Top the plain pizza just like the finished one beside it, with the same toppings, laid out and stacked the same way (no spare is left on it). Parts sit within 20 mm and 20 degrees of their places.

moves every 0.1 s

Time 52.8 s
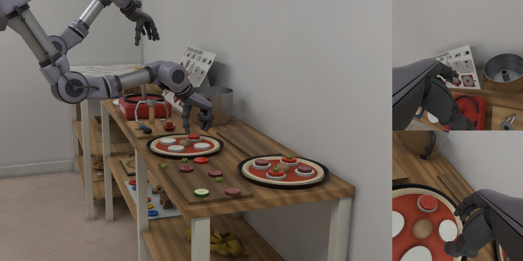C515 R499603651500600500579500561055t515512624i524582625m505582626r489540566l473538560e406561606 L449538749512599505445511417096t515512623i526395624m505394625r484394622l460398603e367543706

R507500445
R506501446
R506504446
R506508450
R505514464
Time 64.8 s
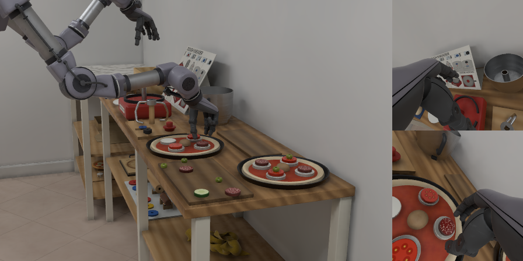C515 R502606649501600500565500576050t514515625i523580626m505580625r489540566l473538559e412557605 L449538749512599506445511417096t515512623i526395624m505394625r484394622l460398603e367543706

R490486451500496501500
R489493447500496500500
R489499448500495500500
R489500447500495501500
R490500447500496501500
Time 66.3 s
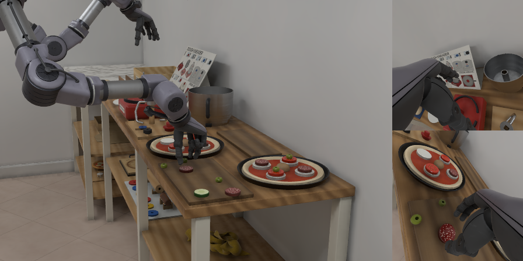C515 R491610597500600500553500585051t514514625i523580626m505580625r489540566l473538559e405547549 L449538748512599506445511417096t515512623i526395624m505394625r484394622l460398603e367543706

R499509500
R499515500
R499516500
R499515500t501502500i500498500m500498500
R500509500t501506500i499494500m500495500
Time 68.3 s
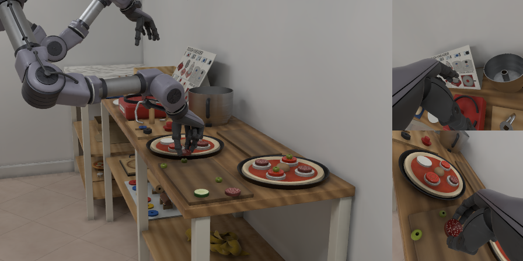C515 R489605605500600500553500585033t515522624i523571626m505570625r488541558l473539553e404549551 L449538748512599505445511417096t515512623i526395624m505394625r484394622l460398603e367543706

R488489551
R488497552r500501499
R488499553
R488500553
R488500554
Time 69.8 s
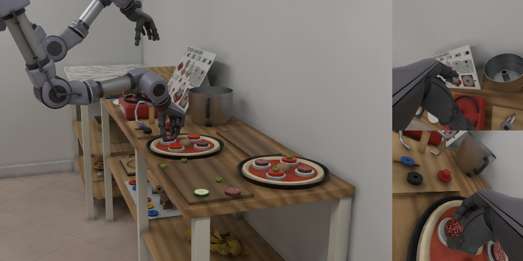C515 R474615670500600500553500585035t514521624i523571626m505571625r488542557l472539552e391564615 L449538748512599506445511417096t515512623i526395624m505394625r484394622l460398603e367543706

hold
Ri500501500m500501500
Rt500499500i500501500m500502500
Rt500497500i500503500m500503500
Rt500494500i501506500m500505500r500499503l500499502
Rt500496500r500499505l500499504
Rm500503500r500499506l500499505
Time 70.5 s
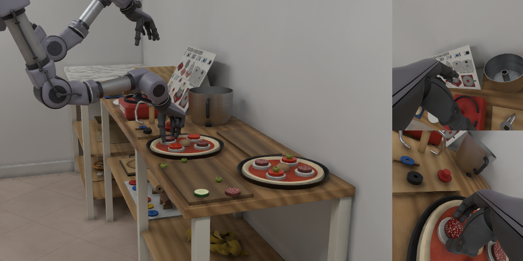C515 R474615670500600500553500585046t514516624i523578626m505576625r489541560l473538554e391565615 L449538748512599506445511417096t515512623i526395624m505394625r484394622l460398603e367543706

Rt501500500r500499505l500499505
R500498500i500499500
R501488499500501500500r500500502
R502478495500503500500t500502500i500498500m500498500l500500501
R508475481500506500500t500505500i500495500m500495500
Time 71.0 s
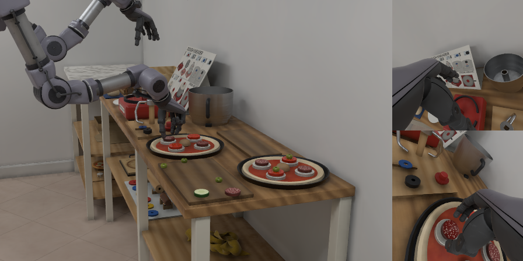C515 R475610669500600500555500584046t515516624i523577626m505577625r489540566l473537559e390565615 L449538749512599506445511417096t515512623i526395624m505394625r484394622l460398603e367543706

R515478465500509500500i499494500
R519485455500512500500t500504500i499494500m500495500
R520493452500512500500t500504500i500496500m500495500
R520498452500512500500t500504500i500497500
R521500451500512500500t500501500i500498500m500499500
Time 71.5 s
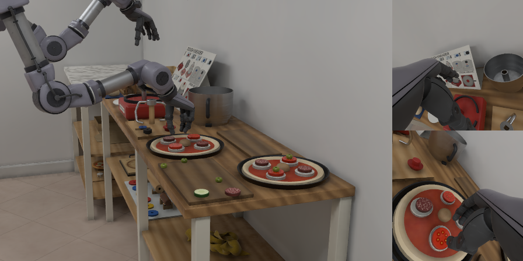C515 R484603646500600500571500571031t515523624i522569626m505569625r489540566l473537559e395566596 L449538749512599505445511417096t515512623i526395624m505394625r484394622l460398603e367543706

R521500453500512500500t500506499i500496499m500497499r500500498l500500498
R520500452500512500500t500499500i500500499m500500501r500500501l500500501
R520500451500513500500t500501500i500501500m500500501r500500501l500500501
R520501451500513500500m500501500l500500501
R521500452500512500500
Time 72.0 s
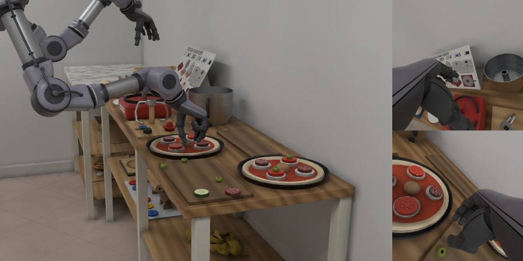C515 R495603620500600501585500553029t515525624i522569625m505569626r489540566l473537560e401561575 L449538748512599505445511417096t515512623i526395624m505394625r484394622l460398603e367543706

R521500451499512500500
R521500451499512500500
R520501451500512500500
R520501453500512499500
R520501452500513499500
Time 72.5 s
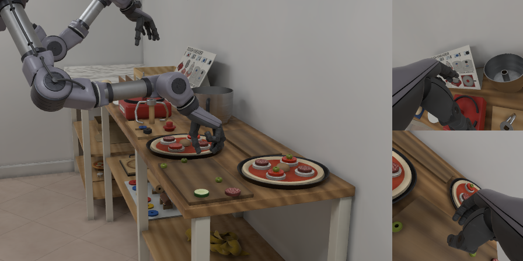C515 R507603594500600500595500532029t515525624i522569625m505569625r489540566l473537560e406553560 L449538748512599505445511417096t515512623i526395624m505394625r484394622l460398603e367543706

R520504453500512500500
R519508456499511500500
R513514469499509500500
R507519483499506500500
R502514494
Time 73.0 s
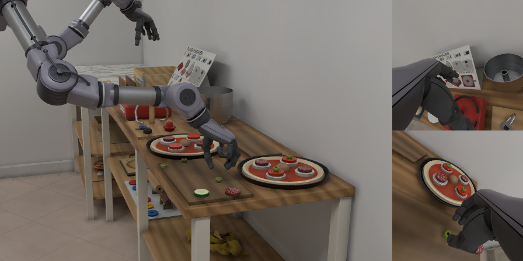C515 R515609574499600500599501514029t515525624i522569625m505569625r489540566l473537560e411548558 L449538748512599506445511417096t515512623i526395624m505394625r484394622l460398603e367543706

hold
R500500500500500499500
hold
hold
hold
hold
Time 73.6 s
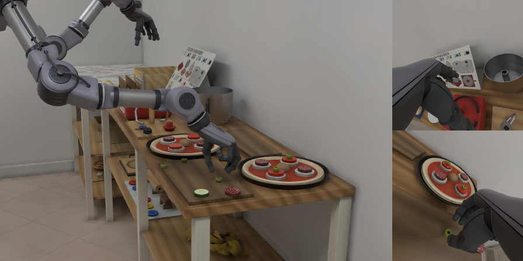C515 R515610574500600500599500514029t515525624i522569625m505569625r489540566l473537560e411549558 L449538748512599506445511417096t515512623i526395624m505394625r484394622l460398603e367543706

R499508500
R499516500
R499518501
R500513501
R500508500
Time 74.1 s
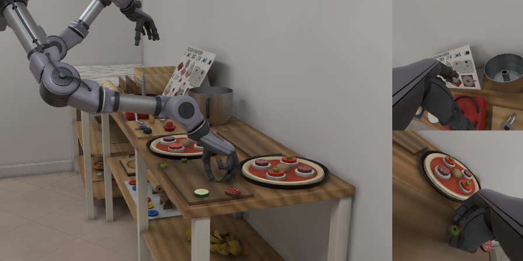C515 R514617574500600500599500514029t515525624i522569625m505569625r489540566l473537560e411551562 L449538749512599506445511417096t515512623i526395624m505394625r484394622l460398603e367543706

hold
hold
Rt500501500i500498500m500499500
Rt500505500i500495500m500496500
hold
Ri499495500m500495500
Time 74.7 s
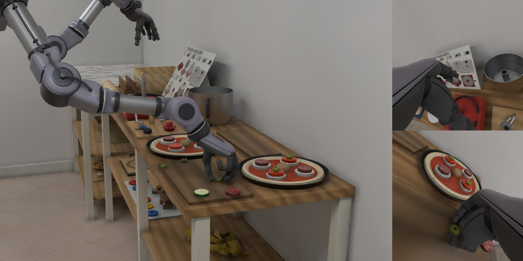C515 R515617574500600500599500514023t516526625i522564625m505565625r489540566l473537560e411551562 L449538748512599505445511417096t515512623i526395624m505394625r484394622l460398603e367543706

Rt500505500i500495500m500495500
Rt499506500i500495500m500495500
Ri499494500m500495500
Rt500507499i499495500m500495500
Rt500503499i500499499m500495500
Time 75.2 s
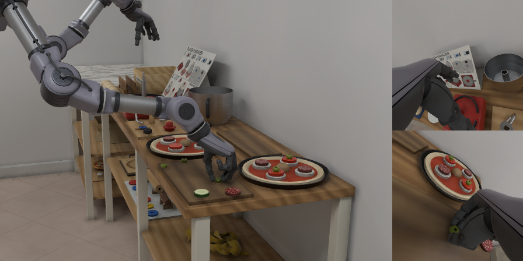C515 R515617574500600500599500514014t515528625i521558626m505558625r489540566l473537560e412551562 L449538748512599506445511417096t515512623i526395624m505394625r484394622l460398603e367543706

Ri500500499m500498500
Rt500508498i500496499m500499499r500500499l500500499
Rt501512497i499494499m500498498r500500497l500500497
hold
Rt501510498r500500497l500500497
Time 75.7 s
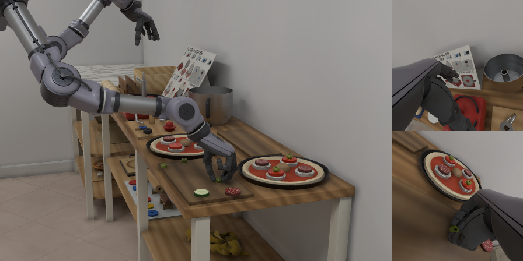C515 R515617574500600500599500514012t515530624i521557626m505557625r489540563l473537557e412551562 L449538748512599506445511417096t515512623i526395624m505394625r484394622l460398603e367543706

Rm500497499r500500497
Rr500500497l500500498
Rr500500497l500500498
R499500500
R499491500500499500500r500501498l500501498
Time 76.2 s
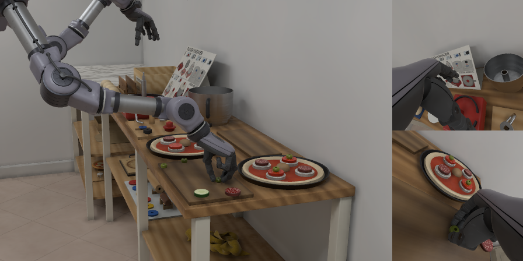C515 R514617574500600500599500514012t515530625i521557626m505557625r489540559l473538554e411551562 L449538748512599506445511417096t515512623i526395624m505394625r484394622l460398603e367543706

R499480502500498500500
R498471513500494500500
R496469527500491500500i500494498r500501499l500501499
R494478539500489500500
R492489547500489500500
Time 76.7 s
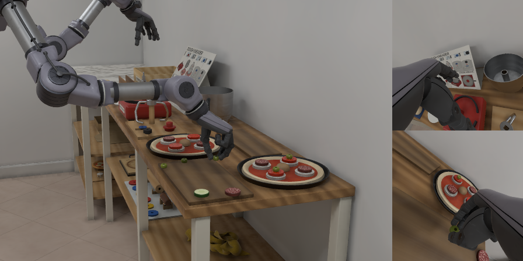C515 R512604587500600500596500528012t515530625i521557626m505557625r488542557l472539552e410550559 L449538748512599506445511417096t515512623i526395624m505394625r484394622l460398603e367543706

R491496550500489501500
R491499552500488501500
R492500550500488500500
R491500551501488500500
R491500551501488500500
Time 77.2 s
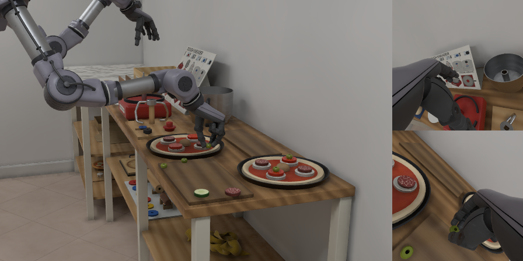C515 R507603615500600500588500548012t515530625i521557626m505557625r488542557l472539552e410557575 L449538748512599506445511417096t515512623i526395624m505394625r484394622l460398603e367543706

R491500550500488500500
R491500550500488500500
R491500551500489501500
R491500550500489501500
R491500551500488500500
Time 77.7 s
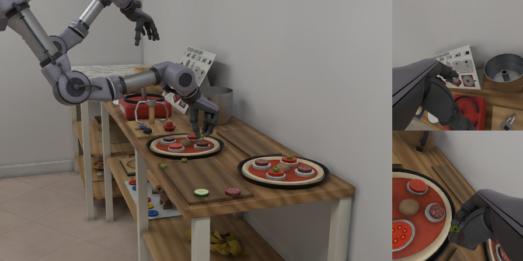C515 R503603642500600500575501566012t515530625i521557626m505557625r488542557l472539552e410559596 L449538749512599506445511417096t515512623i526395624m505394625r484394622l460398603e367543706

R491500550500488500500
R491500551501488500500
R492501551501489500500
R492503550500489500500
R492509546500490500500
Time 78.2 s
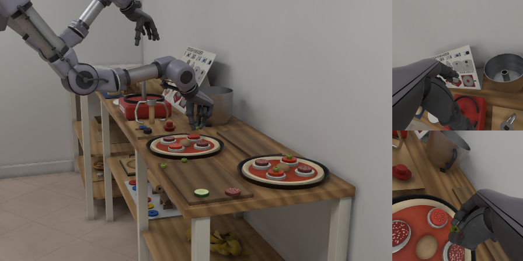C515 R498604669500600500559500581012t515530625i521557626m505557625r488542557l472539552e411555616 L449538748512599506445511417096t515512623i526395624m505394625r484394622l460398603e367543706

R492516540500491500500
R495520523500494499500
R498519509t500507499i500496499
R500512501t500502500i500499500m500499500
R500505500t500500499i500501500m500501500
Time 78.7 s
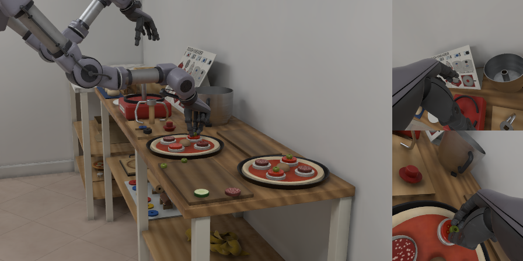C515 R497612678500600500553500585013t515529625i521558626m505558625r488542557l472539552e413551624 L449538748512599506445511417096t515512623i526395624m505394625r484394622l460398603e367543706

Rt500500499
Rt500499500i500501500m500501500
Ri500501500m500501500
Rt501497500i500504500m500503500
Rt501494500i501510500m500508500r500499503l500499502
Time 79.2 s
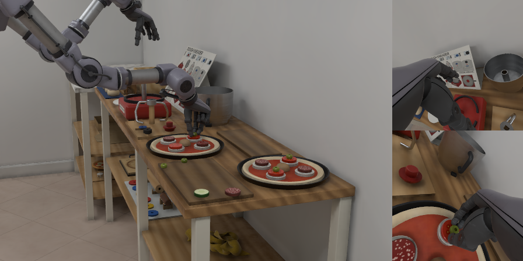C515 R497613678500600500553500585019t515527625i522560626m505561625r488542557l472539552e413551624 L449538748512599506445511417096t515512623i526395624m505394625r484394622l460398603e367543706

Ri501511499r500499505l500499504
Rt500498500i501510499r500499506l500499505
Rt500502499i501507499r500499505l500499505
R500498500t500501499i500502500m500503500
R500489497500499500500t500501500i500499501m500504500r500500502
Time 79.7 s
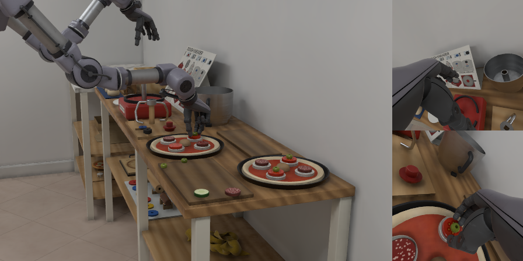C515 R496612678500600500553500585030t515524624i523572625m505568625r489540565l473537559e413551624 L449538749512599506445511417096t515512623i526395624m505394625r484394622l460398603e367543706

R500479491500498500500i500497501r500500501l500500501
R498478475500496500500m500501500
R496483458500493501500
R494491448500492501500m500499500
R495496445500491501500
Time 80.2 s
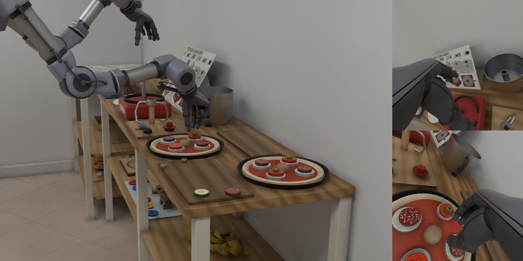C515 R495603659500600500544500590030t515524625i522569625m505569625r489540566l473537559e411557610 L449538748512599505445511417096t515512623i526395624m505394625r484394622l460398603e367543706

R494500446500491501500
R495500446500492500500
R495500445500492500500
R494501445500491501500
R494504446500491501500
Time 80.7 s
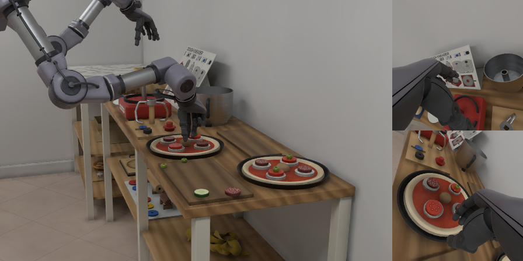C515 R491603629500600500528500596029t515524625i522569625m505569625r489540566l473537559e411557581 L449538748512599505445511417096t515512623i526395624m505394625r484394622l460398603e367543706

R495508451501492501500
R497515465500494500500
R498519480500496500500
R499513494
R500505498
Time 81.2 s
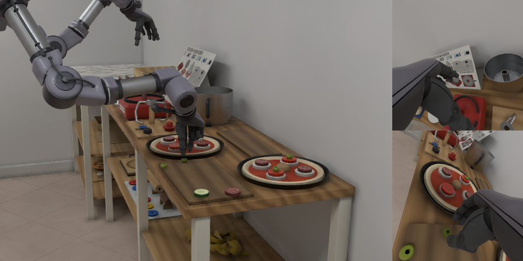C515 R490610616500600500521500598029t515524625i522569625m505569625r489540566l473537559e411553568 L449538749512599506445511417096t515512623i526395624m505394625r484394622l460398603e367543706

hold
hold
R498508501
R497515501
R497517501
